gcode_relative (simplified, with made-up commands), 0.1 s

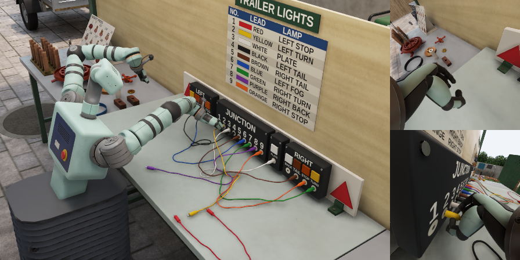R 737 -80 850, 60 -15 -79, 1 -98 19, 2, tips 15 28 89, 16 47 91, 6 38 52. L 546 313 993, 33 -30 -90, -17 -95 26, 10, tips 14 -23 91, 15 -56 91, 5 -36 62. Base. Camera -384 -1573 1918, 47 73 -50, 84 -54 0

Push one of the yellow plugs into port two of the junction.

T1 G91 G1 X1.6 Y-0.2 Z0.1 A0.0 B0.0 C0.0 S0.0
T2 G91 G1 X0.0 Y0.0 Z0.0 A0.0 B0.0 C0.0 S10.4
